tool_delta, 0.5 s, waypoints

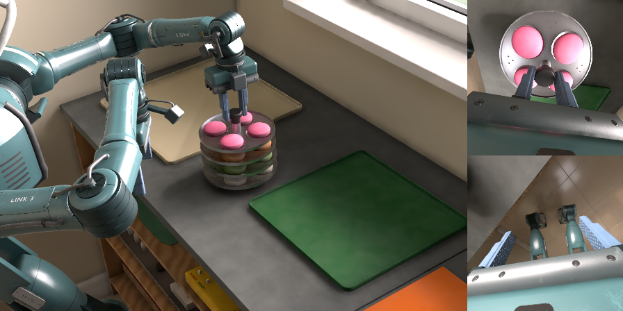R -250 830 1215, 0 100 0, -1 0 -100, 110. L -76 890 1511, -1 100 -2, 89 1 45, 33. Base. Camera 1824, -5 55 83, 100 9 0

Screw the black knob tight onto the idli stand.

R500500500 L500500500500499614467 B500500500
